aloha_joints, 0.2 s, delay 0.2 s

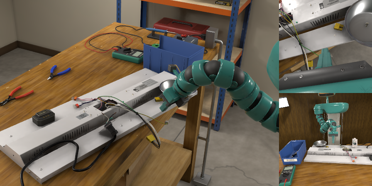R joints -83 16 28 23 26 -39 -140, 512 357 51, 48 27 -84, 44 -90 -4, 0. Torso joints 633. Camera -632 850 808, 82 -29 -49, -31 -95 3
[-1.448, 0.285, 0.481, 0.396, 0.456, -0.672, -2.443, 0.00, 0.633]

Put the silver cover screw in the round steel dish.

[-1.449, 0.282, 0.474, 0.386, 0.453, -0.666, -2.453, 0.00, 0.633]
